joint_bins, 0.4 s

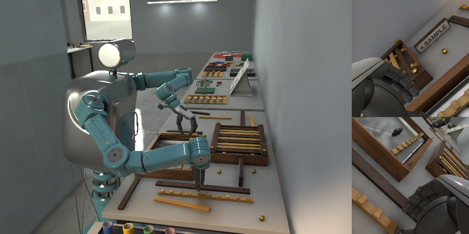R joints 65 43 -35 69 92 -96 -75, 548 -313 63, -1 0 -100, -1 100 0, 29, tips 15 24 125, 23 69 126, 6 69 125. L joints 106 21 -93 126 57 -94 105, 440 24 137, -1 -3 -100, -100 1 1, 26, tips 15 -27 125, 24 -67 125, 7 -68 126. Torso joints 230. Base. Camera 689 -1311 686, -21 92 -33, 98 21 -4

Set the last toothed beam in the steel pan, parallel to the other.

128 113 123 98 118 139 107 78 128 128 128 128 128 128 128 128 128 128 128 128 128 128 128 128 69 128 128 128 128 128 128 128 128 128 128 128 128 128
